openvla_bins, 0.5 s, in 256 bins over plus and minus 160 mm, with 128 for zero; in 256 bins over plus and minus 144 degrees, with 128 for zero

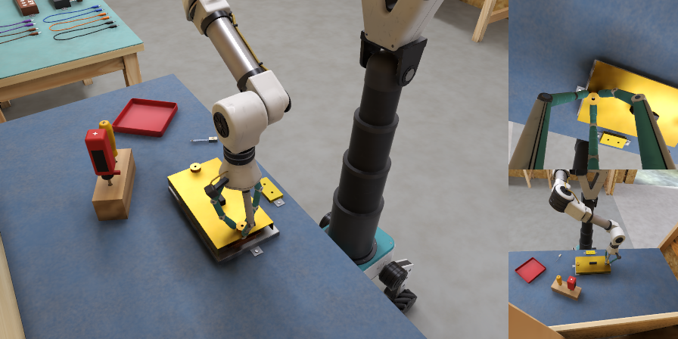R -27 125 969, 1 74 67, -35 -63 70, 21, tips 0 -16 199, 15 9 199, -15 9 200. Base. Camera 808, 0 -75 -67

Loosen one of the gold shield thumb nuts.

128 128 128 128 147 146 38 128 117 131 140 135 132 115 136 133 128 128 128
